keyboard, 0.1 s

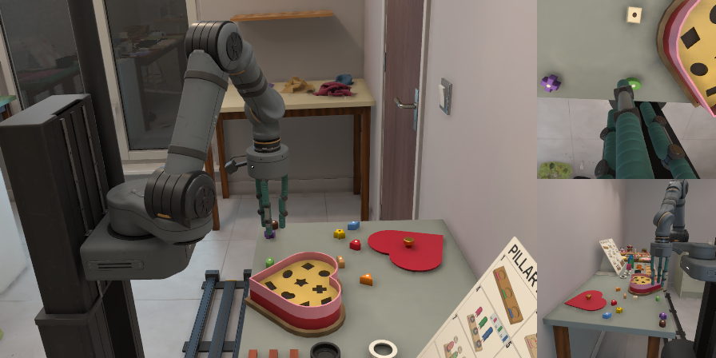R -26 586 1132, 0 100 -1, 70 0 -71, 37. Base. Camera 696, -2 38 92, 100 6 0

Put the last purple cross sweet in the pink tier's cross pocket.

> a2 f7 w24 q1 x1
